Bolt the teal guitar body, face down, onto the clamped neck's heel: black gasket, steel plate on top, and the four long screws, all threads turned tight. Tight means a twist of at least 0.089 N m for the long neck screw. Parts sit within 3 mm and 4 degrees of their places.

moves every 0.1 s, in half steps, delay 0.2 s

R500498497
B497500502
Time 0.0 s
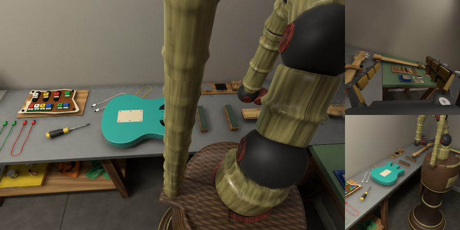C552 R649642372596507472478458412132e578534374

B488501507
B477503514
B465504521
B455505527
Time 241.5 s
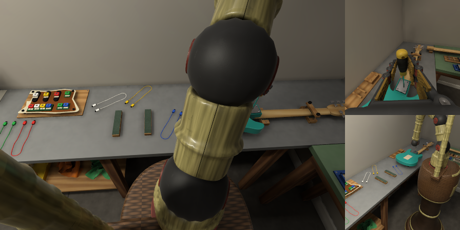C552 R606643408585531544546500411032e539520353

hold
hold
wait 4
R495494497
Re498500520
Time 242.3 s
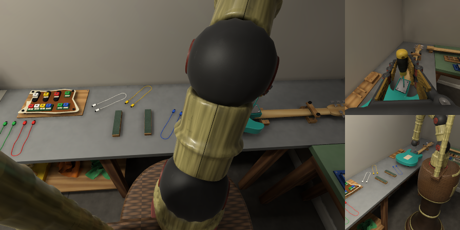C552 R606643408585531544546500411032e539520353

hold
hold
Re499504514
hold
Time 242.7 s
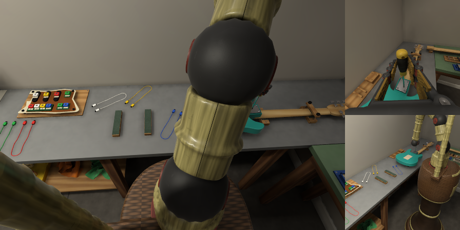C552 R605642408585531544546500411032e539520354

hold
R490500490
R483502484500502500500
R486504487
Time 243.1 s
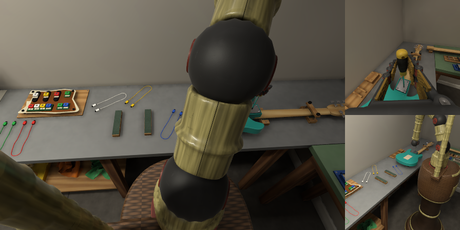C552 R605642408585530543546500411032e539520354

R493506493
R499508496
R498508498
R498504498
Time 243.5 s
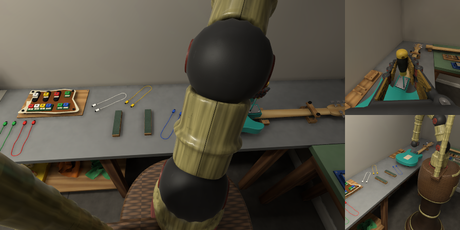C552 R603644406585531543545500411032e538521355

hold
hold
R498502500500512502500
R498502500500526502500
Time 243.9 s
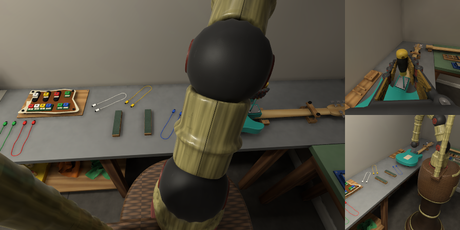C552 R603645406585530543545500411032e538522356

R498502502500532500500
R496502499502532500500
R498502500502530500500
R498500500502530502500
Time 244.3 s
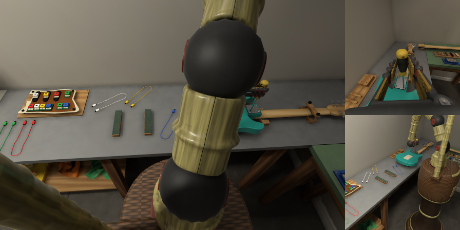C552 R603645407592530526527499404032e534524360

R500500498504530503500
R498500498504530501500
R498500500502532500500
R498500502502532500500
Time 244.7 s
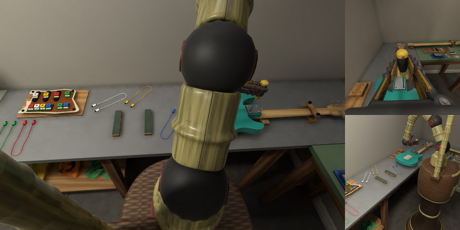C552 R603645407595531504504500400032e530527365

R500500502502530500500
R500500500502528500500
R500500500502518500500
R498500498
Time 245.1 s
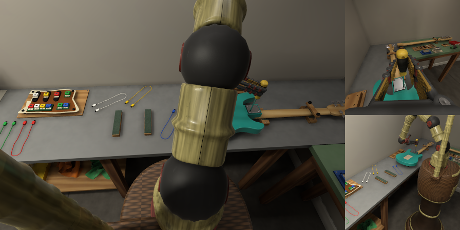C552 R603645408593531482481500402032e530532370

hold
R499500496502500500500
hold
hold
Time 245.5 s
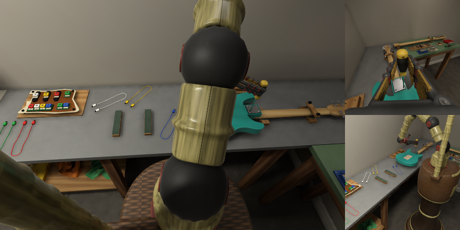C552 R603645408592530477476500403032e530534372

R500500500502510500500
R500500500502522500500
R500500502500528500500
R500500500502528500500
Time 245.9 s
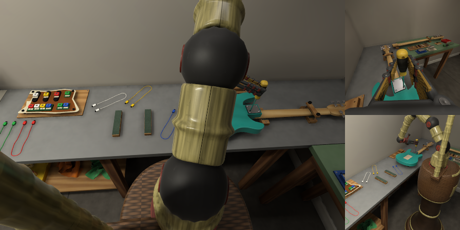C552 R603645408591530472470500404032e530535372

R500500498502526500500
R500500498502524500500
R501500496502518500500
hold
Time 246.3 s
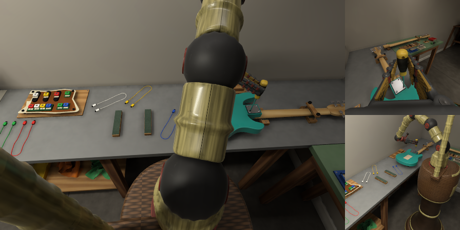C552 R603645409585530456455499411032e532541376

hold
R499500496502512498500
R500500498502520500500
R502500500500526500500
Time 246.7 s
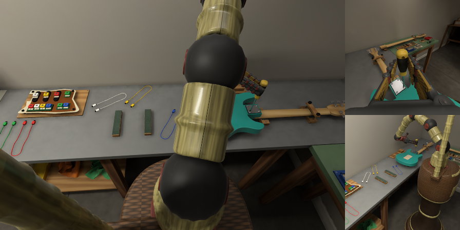C552 R603645409581531451448500415032e534543377

R502500498500524500500
R501500496502516498500
R499500494502508498500
hold
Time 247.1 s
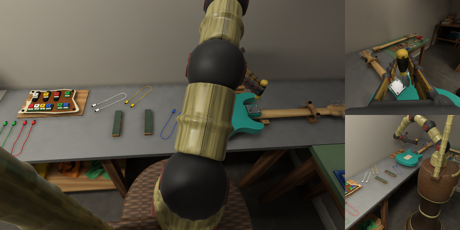C552 R604645410573531439436499423032e536549380

hold
hold
R501492496500500500500
R501486496500494500500
R501480496500490500500
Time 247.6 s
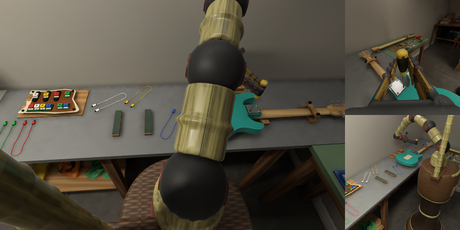C552 R603645410573531439436500424032e537549380

R500480498500484498500
R500484498502472500500
R502490500500460500500
R505492503500450500500
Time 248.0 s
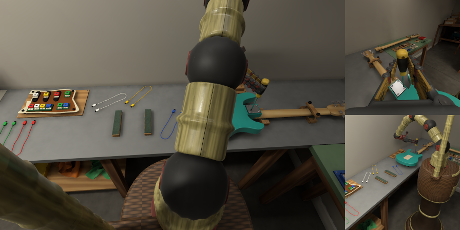C552 R604643410577531444441500419032e535545378

R507494504500442500500
R509494504500438500500
R510496502500436500500
R512496502500436502500
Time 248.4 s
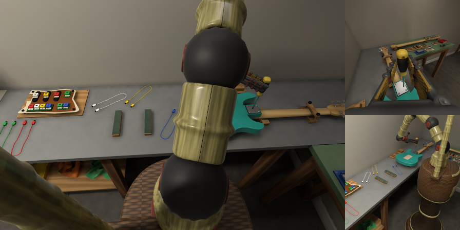C552 R605642411590530469467500405032e531533371

R512496502500440502500
R512496502500446500500
R510496502500454500500
R508496502500466500500
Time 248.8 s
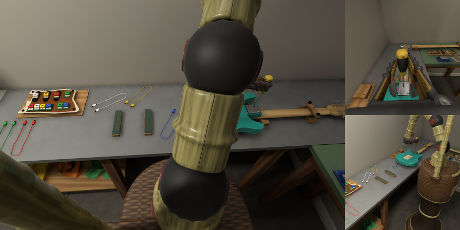C552 R608642412594531518518500402032e534524361

R504496501500478500500
R502496500502488500500
hold
hold
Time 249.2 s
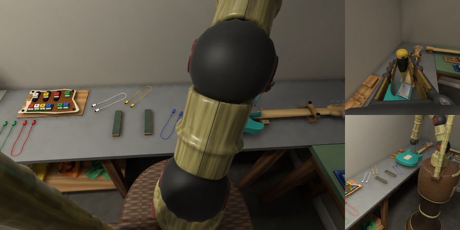C552 R610642412586531541543500410032e540521355

hold
hold
hold
hold
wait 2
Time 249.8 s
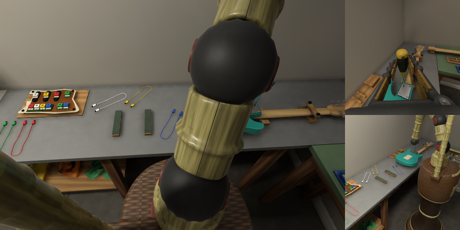C552 R610642413585531543545501411032e541521354

R507498505
R518500512498500500500
R524502515
R520504514
R511506506
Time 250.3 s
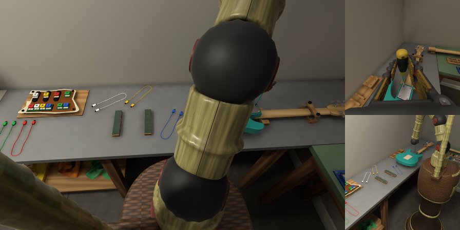C552 R612642414585531543545500411032e542521354

R502506500500500500500
R497506495
R497506495
hold
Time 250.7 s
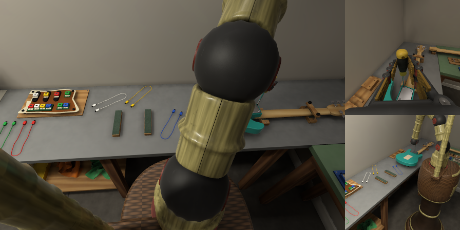C552 R615645416585531543545500411032e544524356

R498502498
hold
hold
R500502500500512500500
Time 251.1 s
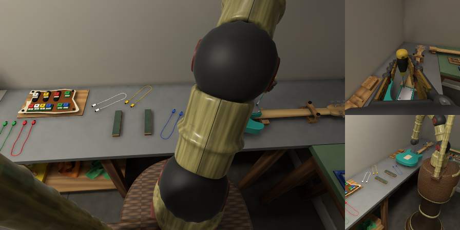C552 R615645416585531543545500411032e545524356

R500502500500526500500
R498502502500532500500
R496502499502532498500
R496502499502532498500
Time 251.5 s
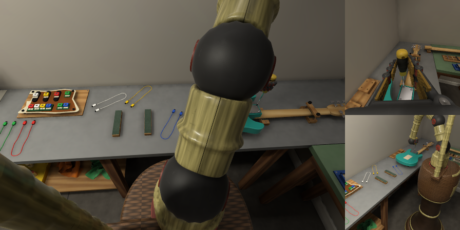C552 R615645417589532531534499406032e542525359

R498502500504532501500
R498500498504530501500
R498500500504530501500
R498500500502530500500
